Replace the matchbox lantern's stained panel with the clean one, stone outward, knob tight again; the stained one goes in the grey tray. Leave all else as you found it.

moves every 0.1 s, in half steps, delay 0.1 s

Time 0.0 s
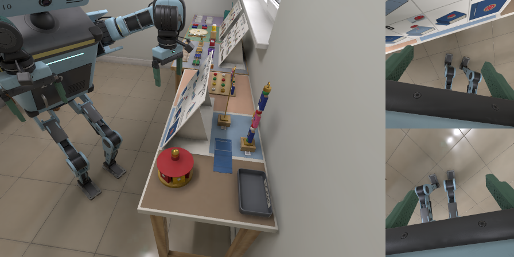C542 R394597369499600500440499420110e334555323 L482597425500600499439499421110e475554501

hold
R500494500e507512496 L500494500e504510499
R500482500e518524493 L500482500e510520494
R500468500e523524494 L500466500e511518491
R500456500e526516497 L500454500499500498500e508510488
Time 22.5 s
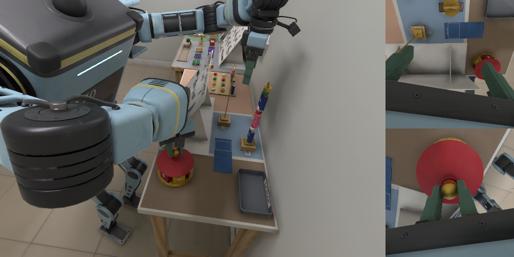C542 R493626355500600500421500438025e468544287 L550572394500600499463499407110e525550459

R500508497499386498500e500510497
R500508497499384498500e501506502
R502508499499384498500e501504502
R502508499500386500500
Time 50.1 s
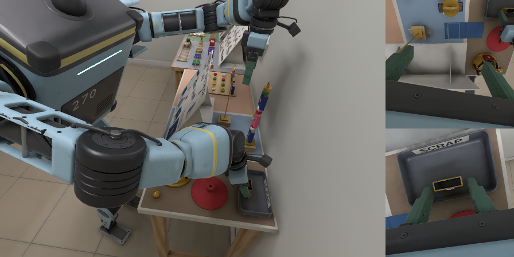C542 R553643337543590495488500401056e474563296 L550572394500600499463499407110e524548460

Le492458515
Re501496502 Le490456513
Le489458509
Le488458507
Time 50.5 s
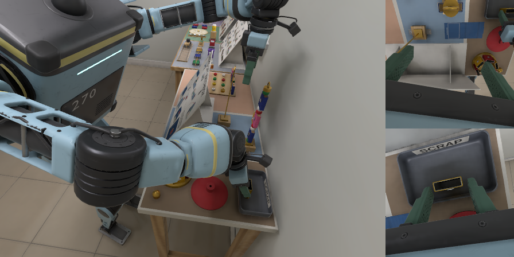C542 R553643337543590495488500401056e474563296 L550572394500600499463499407110e522539463

Le487456506
Le485456504
Le484458503
Le484460500
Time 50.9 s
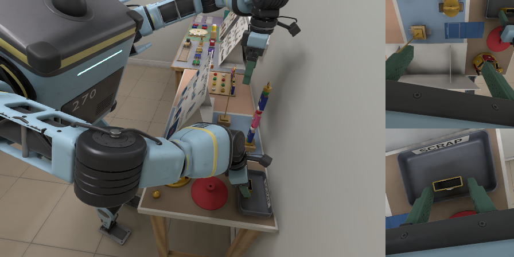C542 R553643337543590495488500401056e474562296 L550572394500600499463499407110e519529464

Le486466499
L501498502
hold
hold
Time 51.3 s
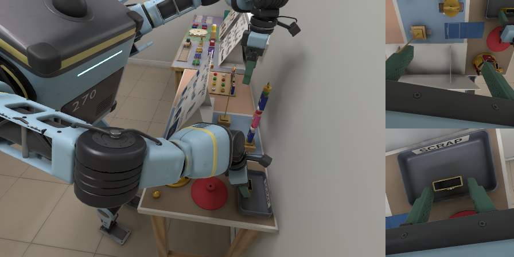C542 R553643337543590495488500401056e474562296 L550572394500600499463499407110e517525464

hold
R499478498 L506510513499498498460
R501456492 L514520533499496496460
R501450457500506500500 L527532548501494494460
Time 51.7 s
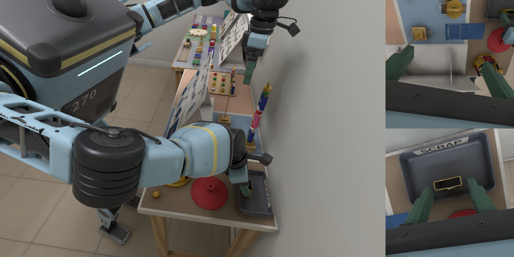C542 R553638336543590495488500401056e473560295 L551574397501600499464499407094e517526467

R497458422500514500500 L538542555501494494460e496520539
R497466396500518500500 L545546557499494496471e495522541
R498470398501518502500 L547548560499494493500e495526541
R497480419501514502500 L551554564499492493500e495530538
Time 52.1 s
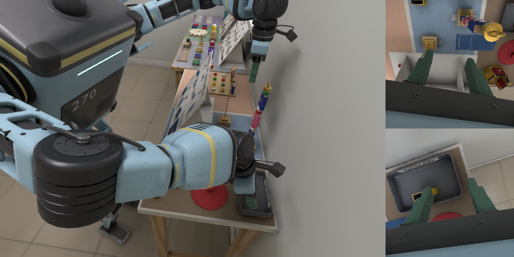C542 R553630316542590490476500403056e468555284 L561584410506600498469500405051e516531476

R499484446500510500500 L555560566498492491500
R499494474 L558562563498492491500
R501498492 L558564561498490491500
L554574552498490491500
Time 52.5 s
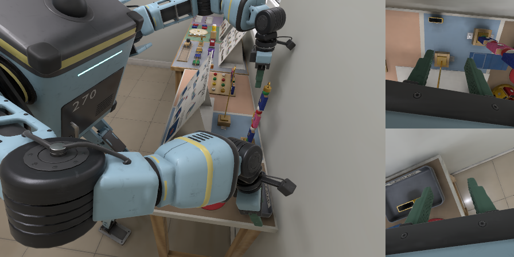C542 R553628309541590488472500404056e466554281 L575599425512599497477500403051e515539482

L545582541498492491500e502532512
L530590527498492491500e504532507
L517594514498494491500e504534505
L508596506499494493500e507536496
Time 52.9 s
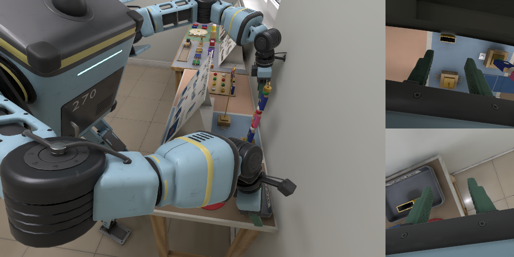C542 R553628309541590488472500404056e466554281 L580617430518598497481500402051e516547484

L503590500499494493500e508534494
L502570499498496494500
L500548497497498497500
L500524500
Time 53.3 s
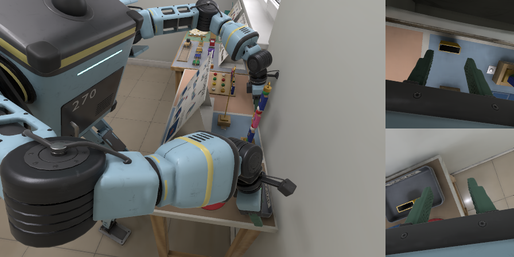C542 R553628309541590488472500404056e466554281 L581632430521598497485500401051e517553483

hold
L500498500
hold
hold
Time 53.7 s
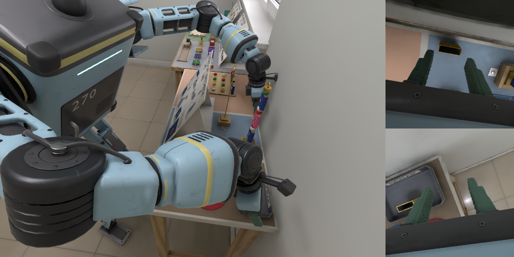C542 R553628309541590488472500404056e466554281 L581633430521598496485500401051e517553483

hold
L503516500500496500500
L504532499500494500500
R500500500 L503540500500494500500
L503536500
